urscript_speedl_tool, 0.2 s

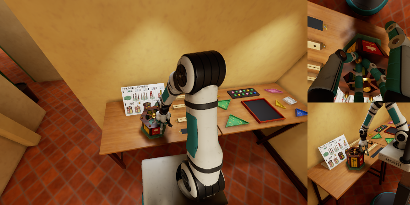R 67 781 451, 1 100 0, -89 0 46, 13, tips 0 -15 146, 89 -29 145, 9 11 146, -8 11 147, -90 -29 145. Base. Camera 1816, 0 76 65, 100 0 0

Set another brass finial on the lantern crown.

speedl(in_tool([-0.003, 0.000, -0.017, 0.00, 0.00, 0.00]), a=5)
rq_move(232)
set_thumb([0.000, -0.010, -0.001])
set_index([0.007, -0.003, -0.002])
set_middle([0.003, 0.007, -0.001])
set_ring([-0.013, 0.011, -0.003])
set_little([-0.007, -0.003, -0.002])
set_base([0.000, 0.000, 0.00])
